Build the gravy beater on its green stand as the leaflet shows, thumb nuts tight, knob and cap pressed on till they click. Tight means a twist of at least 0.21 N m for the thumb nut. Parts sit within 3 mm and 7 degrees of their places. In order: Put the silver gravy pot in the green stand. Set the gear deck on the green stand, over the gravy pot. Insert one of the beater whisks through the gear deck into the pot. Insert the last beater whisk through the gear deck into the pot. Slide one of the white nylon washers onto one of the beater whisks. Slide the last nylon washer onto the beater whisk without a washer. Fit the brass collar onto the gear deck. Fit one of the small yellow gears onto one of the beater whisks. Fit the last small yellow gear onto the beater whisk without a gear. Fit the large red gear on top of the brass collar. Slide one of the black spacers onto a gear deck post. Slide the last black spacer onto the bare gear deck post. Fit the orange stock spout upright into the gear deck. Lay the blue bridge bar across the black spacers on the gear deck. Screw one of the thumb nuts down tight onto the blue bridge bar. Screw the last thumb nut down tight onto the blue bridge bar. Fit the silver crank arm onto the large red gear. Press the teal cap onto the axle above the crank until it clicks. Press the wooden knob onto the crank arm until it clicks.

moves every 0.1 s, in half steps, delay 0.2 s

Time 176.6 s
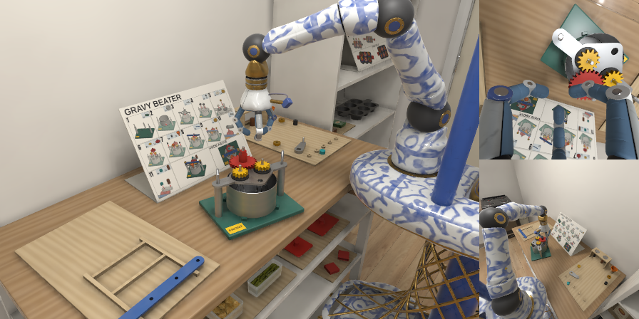C529 R516614497501600500419501442034t500474632i522512632m478512632e589528477

R558526587502516499500
R553524592502516499500
R550524594502516499500e498496526
R545524594500516500500e490502524
R542526596500516500500
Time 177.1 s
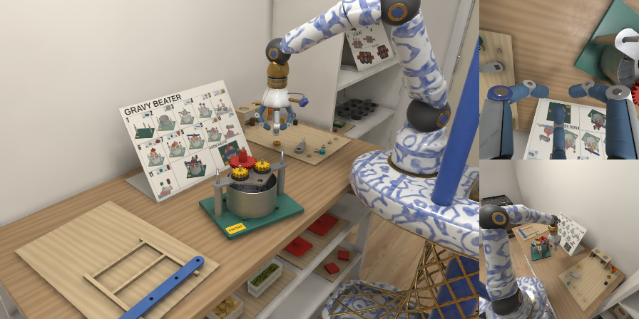C529 R532621522501600500411501455034t500474632i522512632m478512632e595523485

R538526597502516499500
R536524597502516499500
R534524598503516501500
R533526600501516502500
R531524601500516500500e465526548
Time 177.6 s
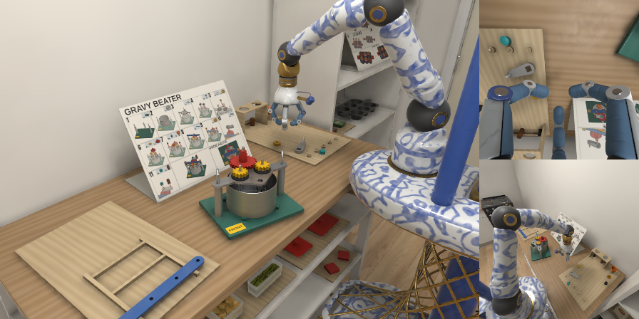C529 R543628548501600500405501469034t500474632i522512632m478512632e590524495

R527524601502516499500
R525526598503516501500
R526526600501516502500
R528524603501516502500
R525524602503514501500e479544568
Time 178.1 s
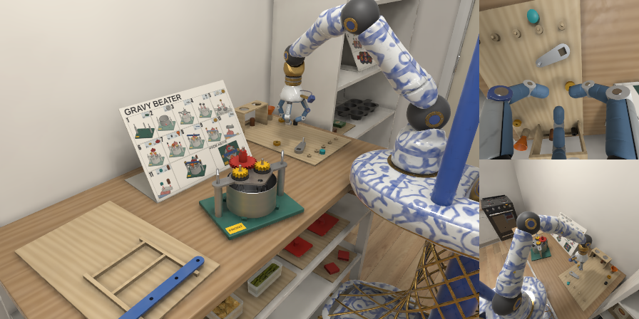C529 R551635576501600500401501484034t500474632i522512632m478512632e581532510

R524526600503516501500e482550568
R524526600501516502500e491552573
R525528602501516502500
R524528600503516501500
R522528597504514503500
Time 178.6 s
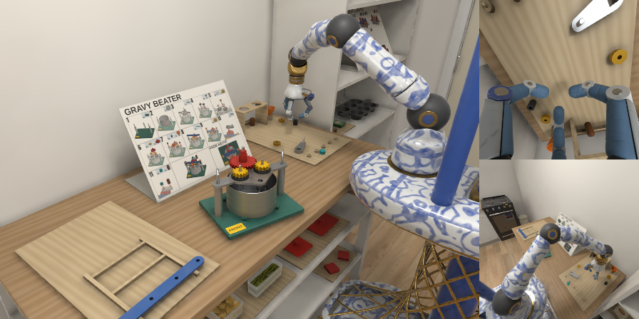C529 R558643605501600499400501499034t500474632i522512632m478512632e577545530

R519526587502512504500
R515524562501510502500
R508520536503506501500
R500510516
R498504505
